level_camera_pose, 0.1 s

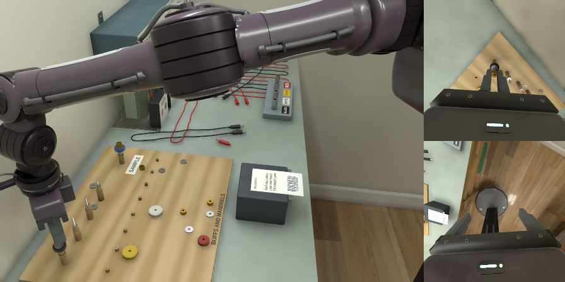R 461 312 857, 0 100 0, 95 0 30, 110. L -278 542 468, 0 100 1, -49 0 87, 12. Base. Camera 635, 1 58 82, 100 -1 0
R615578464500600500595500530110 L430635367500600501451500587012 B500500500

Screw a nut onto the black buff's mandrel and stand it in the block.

L430636366500600500450500586000
